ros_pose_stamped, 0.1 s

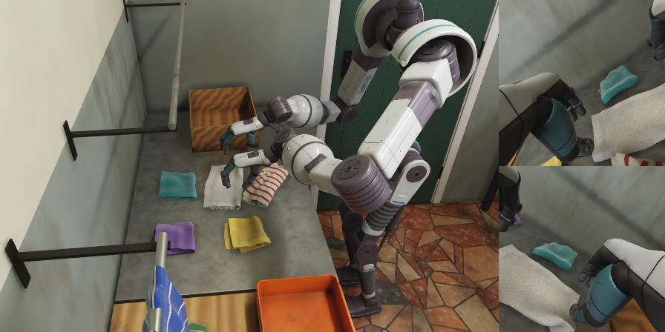R 597 -81 906, 33 0 -94, 94 0 33, 45, tips 22 25 153, 30 91 155, 6 90 155. L 601 123 907, 33 1 -94, -94 -2 -33, 45, tips 21 -25 153, 30 -91 154, 6 -90 154. Base. Camera 666 1351 1913, -7 -79 -60, -100 10 -1
right_pose: {position: {x: 0.5968, y: -0.0815, z: 0.9058}, orientation: {x: 0.699, y: 0.696, z: 0.116, w: 0.119}}
right_gripper: {position: 0.0446}
right_thumb: {thumb_x: 0.0217, thumb_y: 0.0255, thumb_z: 0.1531}
right_index: {index_x: 0.0296, index_y: 0.0906, index_z: 0.1548}
right_middle: {middle_x: 0.0057, middle_y: 0.0903, middle_z: 0.1546}
left_pose: {position: {x: 0.6011, y: 0.1233, z: 0.9074}, orientation: {x: -0.703, y: 0.691, z: -0.113, w: 0.122}}
left_gripper: {position: 0.0449}
left_thumb: {thumb_x: 0.0215, thumb_y: -0.0251, thumb_z: 0.1528}
left_index: {index_x: 0.0297, index_y: -0.0905, index_z: 0.1540}
left_middle: {middle_x: 0.0058, middle_y: -0.0902, middle_z: 0.1542}
base: {forward: 0.0000, left: 0.0000, turn_left: 0.000}

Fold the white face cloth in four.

right_pose: {position: {x: 0.5963, y: -0.0812, z: 0.9063}, orientation: {x: 0.699, y: 0.696, z: 0.116, w: 0.117}}
right_gripper: {position: 0.0449}
right_thumb: {thumb_x: 0.0215, thumb_y: 0.0255, thumb_z: 0.1530}
right_index: {index_x: 0.0295, index_y: 0.0906, index_z: 0.1552}
right_middle: {middle_x: 0.0058, middle_y: 0.0899, middle_z: 0.1544}
left_pose: {position: {x: 0.6004, y: 0.1226, z: 0.9078}, orientation: {x: -0.703, y: 0.691, z: -0.112, w: 0.122}}
left_gripper: {position: 0.0451}
left_thumb: {thumb_x: 0.0216, thumb_y: -0.0252, thumb_z: 0.1528}
left_index: {index_x: 0.0297, index_y: -0.0916, index_z: 0.1538}
base: {forward: 0.0001, left: 0.0000, turn_left: 0.000}
